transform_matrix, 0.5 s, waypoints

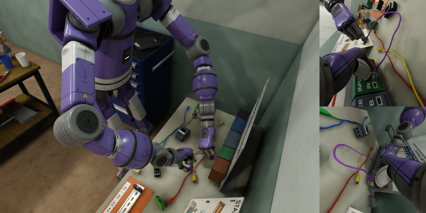R 470 -164 761, 58 2 -82, 1 100 3, 1, tips 15 36 124, 16 59 125, 6 45 63, -11 43 56. L 523 -39 732, 57 -3 -82, 0 100 -3, 1, tips 17 -37 124, 16 -60 125, 7 -45 63, -10 -43 56. Base. Camera 562 -591 1526, -36 62 -70, 85 52 2
right matrix: -0.817 0.006 0.577 0.470 0.020 1.000 0.018 -0.164 -0.576 0.027 -0.817 0.761; gripper: 0.001; thumb: 0.015 0.036 0.124; index: 0.016 0.059 0.125; middle: 0.006 0.045 0.063; ring: -0.011 0.043 0.056
left matrix: -0.819 0.003 0.573 0.523 -0.015 1.000 -0.027 -0.039 -0.573 -0.030 -0.819 0.732; gripper: 0.001; thumb: 0.017 -0.037 0.124; index: 0.016 -0.060 0.125; middle: 0.007 -0.045 0.063; ring: -0.010 -0.043 0.056
base: 0.000 0.000 0.000

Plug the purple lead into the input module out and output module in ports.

right matrix: -0.817 0.006 0.576 0.470 0.020 1.000 0.018 -0.164 -0.576 0.027 -0.817 0.761; gripper: 0.000; thumb: 0.016 0.048 0.119; index: 0.018 0.046 0.120
left matrix: -0.819 0.001 0.574 0.517 -0.015 1.000 -0.024 -0.038 -0.574 -0.029 -0.818 0.732; thumb: 0.016 -0.048 0.120; index: 0.018 -0.047 0.120; ring: -0.010 -0.042 0.056
